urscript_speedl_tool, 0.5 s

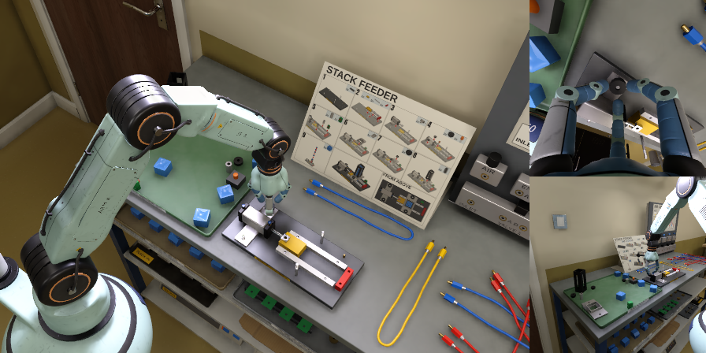R 6 1146 781, 0 100 0, 85 0 -53, 30, tips 0 -23 147, 20 12 146, -19 12 147. Base. Camera 2104, 0 80 60, 100 1 0

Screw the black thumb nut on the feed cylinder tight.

speedl(in_tool([0.000, -0.001, 0.022, 0.00, -0.01, -1.49]), a=5)
rq_move(200)
set_thumb([0.000, 0.000, 0.000])
set_index([0.000, 0.000, 0.000])
set_middle([0.001, -0.004, -0.002])
set_base([0.000, 0.000, 0.000])
